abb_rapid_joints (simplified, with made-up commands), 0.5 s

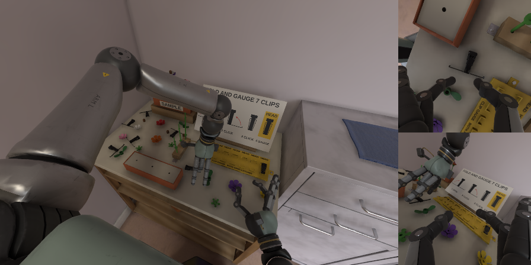R joints 34 44 -112 126 70 -11 82, 432 -25 893, 84 54 2, 46 -75 47, 44, tips 0 -32 145, 23 100 131, 0 30 146, -23 100 131. L joints 104 24 -122 98 -75 13 3, 494 189 835, -13 17 -98, 92 38 -6, 34, tips 0 27 144, 23 -102 130, 0 -25 146, -23 -101 131. Torso joints 686. Base. Head 23 44. Camera 130 32 1416, 66 28 -70, 39 -92 0
T_ROB_R: MoveAbsJ [34.4,43.8,-111.9,125.8,69.9,-11.0,81.8], v10, fine, tool0;
T_ROB_R: g_MoveTo 43.5;
T_ROB_R: Set_thumb [0.0,-31.5,144.9];
T_ROB_R: Set_index [23.0,100.2,131.3];
T_ROB_R: Set_middle [0.0,29.7,146.5];
T_ROB_R: Set_ring [-23.0,100.2,131.4];
T_ROB_L: MoveAbsJ [103.7,24.0,-121.7,98.1,-74.6,12.9,2.7], v10, fine, tool0;
T_ROB_L: g_MoveTo 33.9;
T_ROB_L: Set_thumb [0.0,26.6,144.5];
T_ROB_L: Set_index [23.0,-102.0,129.6];
T_ROB_L: Set_middle [0.0,-25.0,146.2];
T_ROB_L: Set_ring [-23.0,-100.7,130.9];
Set_torso [685.8];
Set_base [0.0,0.0,0.0];
Set_head [22.9,44.2];

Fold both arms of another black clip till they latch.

T_ROB_R: MoveAbsJ [34.4,43.9,-111.9,125.8,69.9,-11.0,81.8], v10, fine, tool0;
T_ROB_R: g_MoveTo 44.1;
T_ROB_R: Set_thumb [0.0,-31.6,145.0];
T_ROB_R: Set_index [23.0,102.6,129.0];
T_ROB_R: Set_middle [0.0,29.8,146.3];
T_ROB_R: Set_ring [-23.0,102.6,129.0];
T_ROB_L: MoveAbsJ [103.5,23.9,-121.9,98.1,-74.9,12.6,3.5], v10, fine, tool0;
T_ROB_L: g_MoveTo 34.1;
T_ROB_L: Set_thumb [0.0,26.8,144.4];
T_ROB_L: Set_index [23.0,-101.6,130.1];
T_ROB_L: Set_middle [0.0,-25.1,146.1];
T_ROB_L: Set_ring [-23.0,-103.4,128.4];
Set_base [0.1,0.0,0.0];
